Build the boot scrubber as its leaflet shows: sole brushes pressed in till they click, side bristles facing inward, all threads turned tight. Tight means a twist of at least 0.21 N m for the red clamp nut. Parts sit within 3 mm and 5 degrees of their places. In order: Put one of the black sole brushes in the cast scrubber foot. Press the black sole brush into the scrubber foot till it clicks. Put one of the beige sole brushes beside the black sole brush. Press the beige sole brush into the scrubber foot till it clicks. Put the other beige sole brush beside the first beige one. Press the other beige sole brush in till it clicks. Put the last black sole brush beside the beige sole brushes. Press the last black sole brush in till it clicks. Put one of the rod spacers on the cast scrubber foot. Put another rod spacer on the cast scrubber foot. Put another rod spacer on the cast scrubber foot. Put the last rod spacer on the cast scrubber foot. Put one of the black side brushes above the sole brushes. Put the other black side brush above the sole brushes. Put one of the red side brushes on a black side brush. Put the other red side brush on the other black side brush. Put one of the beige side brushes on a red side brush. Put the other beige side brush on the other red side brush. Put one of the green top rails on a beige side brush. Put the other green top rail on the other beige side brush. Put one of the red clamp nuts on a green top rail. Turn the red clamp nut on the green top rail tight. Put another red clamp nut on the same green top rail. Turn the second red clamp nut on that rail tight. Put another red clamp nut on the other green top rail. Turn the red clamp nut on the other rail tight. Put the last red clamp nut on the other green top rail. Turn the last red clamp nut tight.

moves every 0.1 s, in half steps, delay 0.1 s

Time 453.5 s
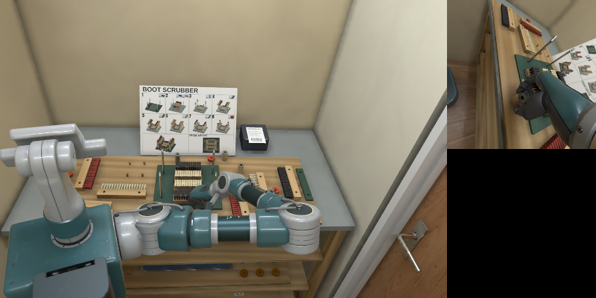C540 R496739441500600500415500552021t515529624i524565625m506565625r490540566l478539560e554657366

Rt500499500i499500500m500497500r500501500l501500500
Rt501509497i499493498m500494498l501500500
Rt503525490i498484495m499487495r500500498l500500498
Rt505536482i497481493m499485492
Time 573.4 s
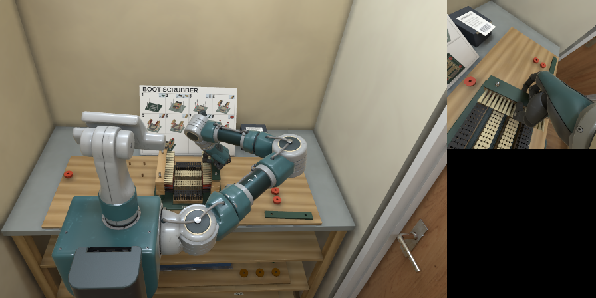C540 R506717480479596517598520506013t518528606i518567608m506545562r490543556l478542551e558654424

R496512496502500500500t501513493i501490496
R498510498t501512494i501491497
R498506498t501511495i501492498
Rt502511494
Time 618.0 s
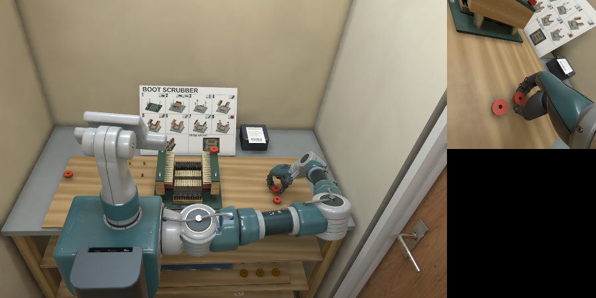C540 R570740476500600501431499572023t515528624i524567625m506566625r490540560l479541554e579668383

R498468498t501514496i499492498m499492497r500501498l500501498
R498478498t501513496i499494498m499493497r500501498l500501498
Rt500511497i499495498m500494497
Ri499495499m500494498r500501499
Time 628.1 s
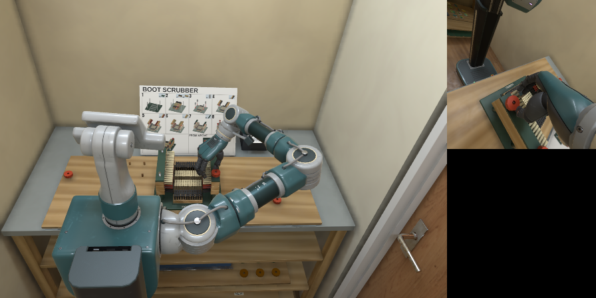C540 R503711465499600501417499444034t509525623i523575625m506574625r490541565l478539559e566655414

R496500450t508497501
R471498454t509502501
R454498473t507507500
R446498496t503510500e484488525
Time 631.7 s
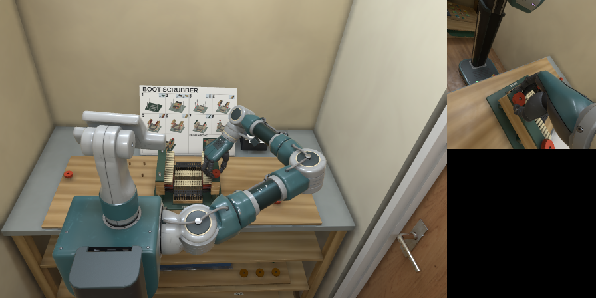C540 R509711464499600500417500444023t516528623i523566625m506566624r490540565l479540558e567656412

R496498496500536500500t505540480i498480493m499482492r500500497
R496498496500568500500r500500497l501501498e532508444
R496498496500588500500i497481493r500500497l501501498
R494498498500594500500m500481492r500500497l500501498
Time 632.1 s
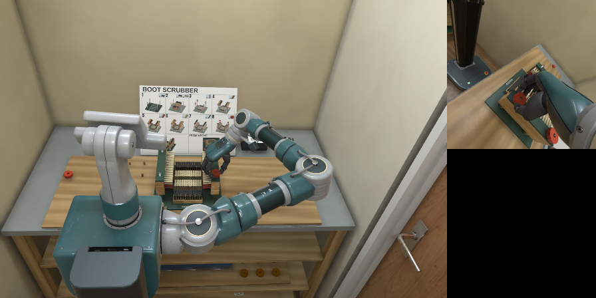C540 R509711464500600500404500472021t514530623i525565624m505567624r490540561l479540555e571657407

R496498498500594500500
R496498500502592500500r500501497l500500498
R496498500502592500500
R496498502502588500500t511540480m500480491r500501498l500501498
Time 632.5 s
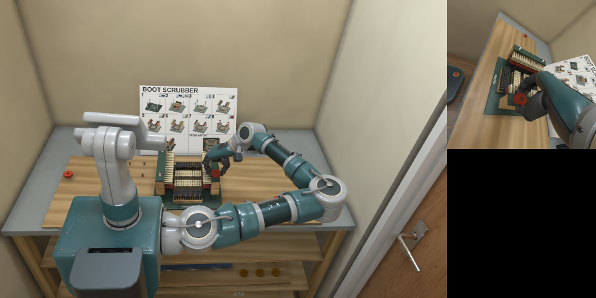C540 R509711463500600500404500528021t511530623i524564624m505567624r490541559l479541553e577661392

R498498504502558500500
R498496504502526500500t515538481i496484494r500501499l500501499
Rt517537482i495486494
hold
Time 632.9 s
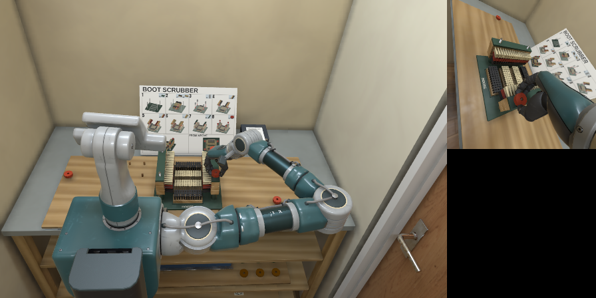C540 R508711463499600500423499564019t506531622i526562624m506567624r490542557l478542551e579663386

Rt519536483m499481492r499501499
R500498504500518498500
R500498504500550498500
R500498502500574498500t518537482
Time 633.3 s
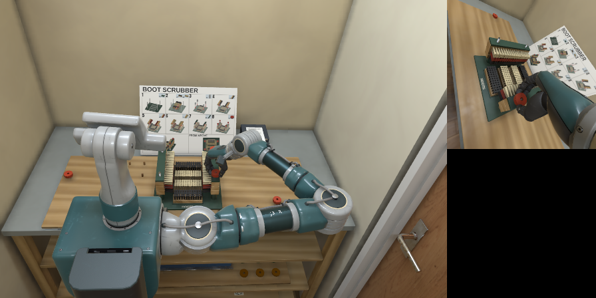C540 R508711463500600500428500569020t508530623i525563624m506567624r490543556l478542551e579663386

R500498502500584500500t519538481m500481491
R502498504500586500500e493486518
R502498504500588498500t519538480i496485494m499479490
R504498504502570498500t519539480i496484494m499478490
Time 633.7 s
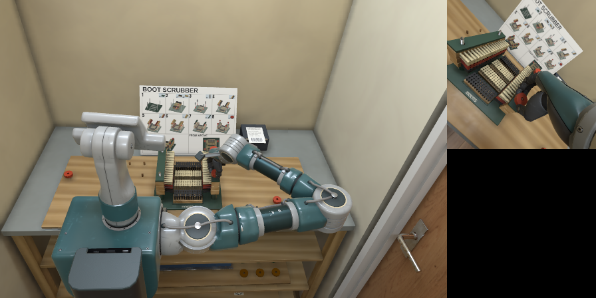C540 R507711463499600500475500597021t509530623i525563624m507569625r489543556l478542551e579663386

R506498504502540498500t521540478m499477489
hold
Rt497532482i497484493m498476490
Rt491512495i499485495m498483494
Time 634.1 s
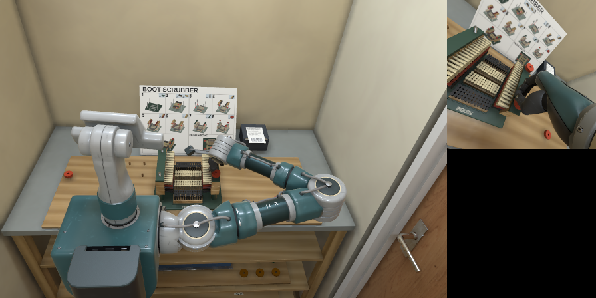C540 R507711465499600501498499600000t530559610i521558623m507560622r489543556l478542551e577660392

Rt493504500i499486495m498487495
Rt492495505i500493498m500494498r500499502l501499501
Rt489475511i501505501m500505501r500499503l501498505
Rt489462512i502514501m501513502r501498508
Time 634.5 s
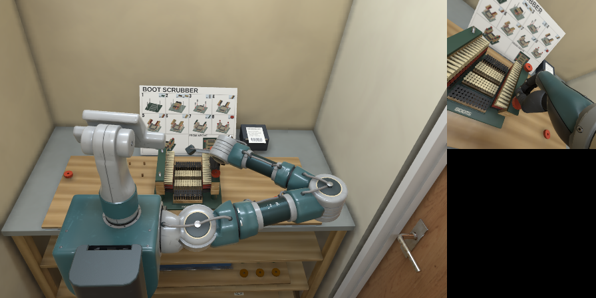C540 R508711465499600502499498600000t530559612i521559624m505560623r490542556l478542551e577660391

Rt489463511i502515501m500514502r500499505
Rt486460509i501510501m500511501
Rt488463505m500504500r500500502l500500502
R500518496t487462504
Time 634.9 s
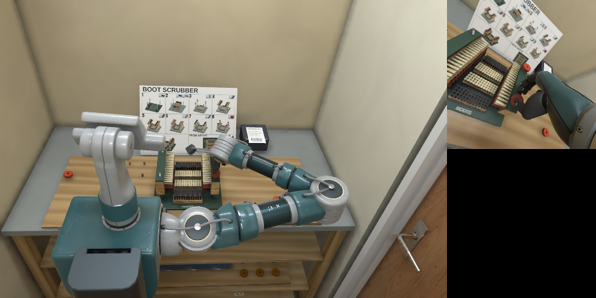C540 R508708464499600503500497600023t520537620i524574625m506575625r490541563l479540556e577660391

Rt488463503m500499500r500500502
Rt494478501r500500502l500500502
Rt503508501
Rt506517501
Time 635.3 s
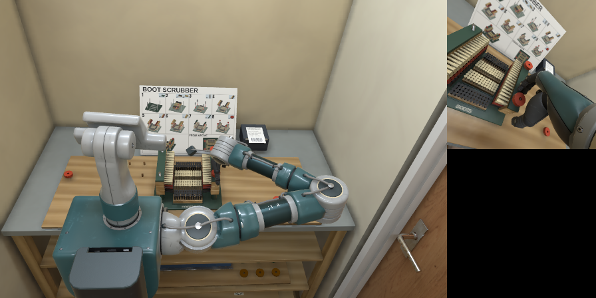C540 R509711464499600501500499600058t509502623i524575626m506575625r490540565l478540559e577660391

Rt506515501l501499500
Rt503508500
hold
hold
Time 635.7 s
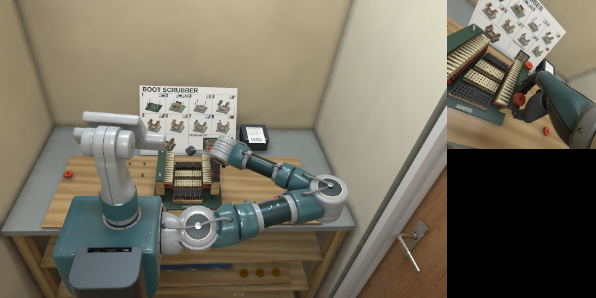C540 R508711464500600501499499600041t515518625i524575626m506575625r490540566l479539559e577660391

R498494498
R502470498500498500500
R514448497500492500500t500499500i500501500m500501500
R548458497500470500500
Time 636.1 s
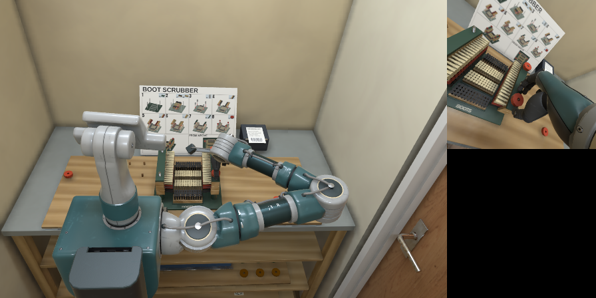C540 R509707464500600501498499600040t515519625i524575626m506574625r490540566l479539559e577660391

R582488498498448500500
R606516500500436500500
R608530500502434500500
R606540500502434500500e500538448
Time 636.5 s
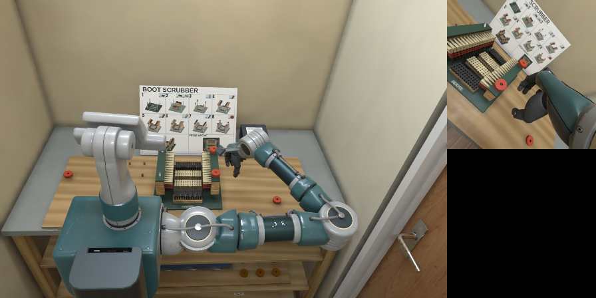C540 R526706464499600500464500593042t515518625i524575626m506575625r490540566l479539559e580668376

R606546500500432498500e500524474
R608550500500430498500
R612556498500430498500
R610558498502432500500
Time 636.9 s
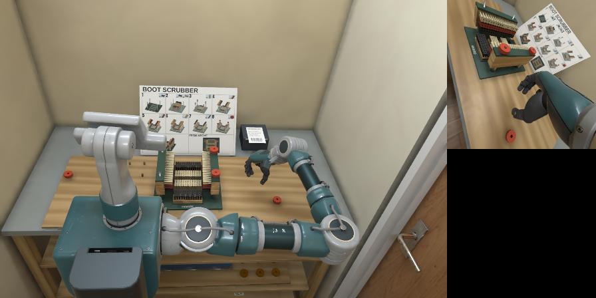C540 R548716464500600500426500567042t515518625i524575626m506575625r490540566l479539559e581672370

R596556499502440500500
R574548499502450500500
R550538500500466498500
R530528498500478498500
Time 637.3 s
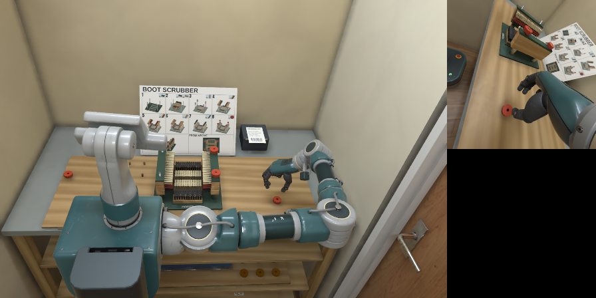C540 R567727464499600501406498534042t515518625i524575626m506575625r490540566l479539559e580668378

R512516497
hold
hold
hold
R498500498
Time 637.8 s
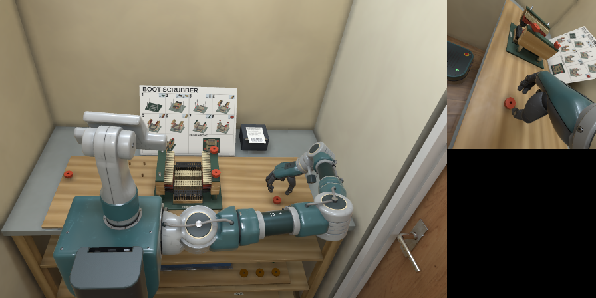C540 R570730464499600500404499528042t515518625i524575626m506575625r490540566l479539559e579666383

R500512498
R500528498
R498538498
R498540498
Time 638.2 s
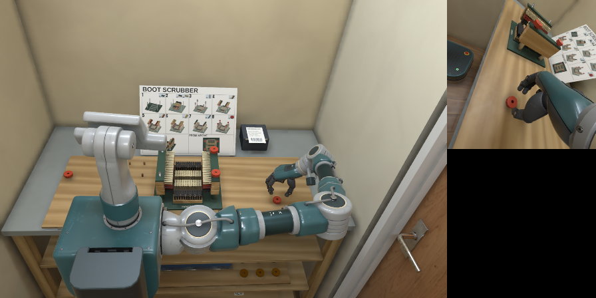C540 R570734464499600500404499528042t515518625i524575626m506575625r490540566l479539559e579666383

R498536498
R498532496
R498522498
R498514498
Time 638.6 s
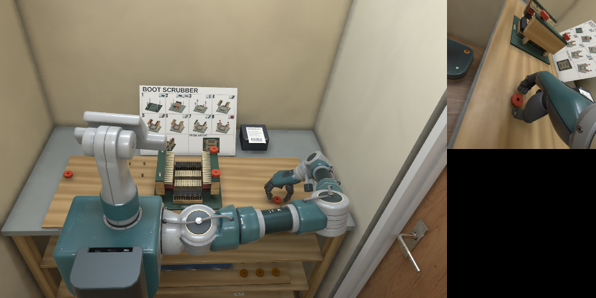C540 R570741464500600500404500528042t515518625i524575626m506575625r490540566l479539559e579666386

R496506498
hold
hold
Rt500503500i500496500m500497500
Rt500509500i500491500m500492500
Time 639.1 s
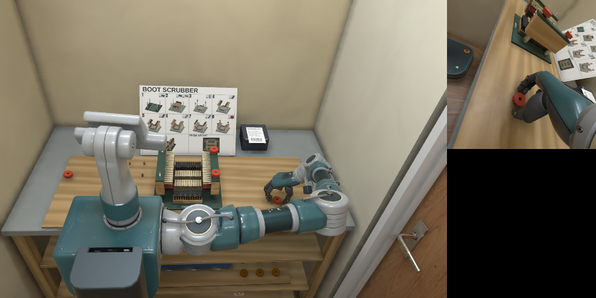C540 R570743464500600500404499528042t515518625i524575626m506575625r490540566l479539559e579667386

Rt500505499i500497499m500498499
Rt502520495i499491497m500491497r500500498l500501499
R498498498t500503500i500495500m500496500r500500501l500500501
Rt500496501i500502501m500497501r500500501l500500501
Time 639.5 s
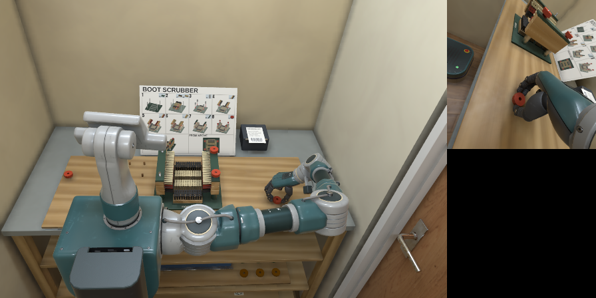C540 R570743464500600500404499528027t515527624i523569625m506570624r490540566l479539559e579667386

Rt501508499i499497500m500498500r499500500l500499500
Rt503528490i498489497m500491496r500500497l500500498
Rt505544479i497477492m499480491l501500497
Rt505541479i498476491m499479490r500500497
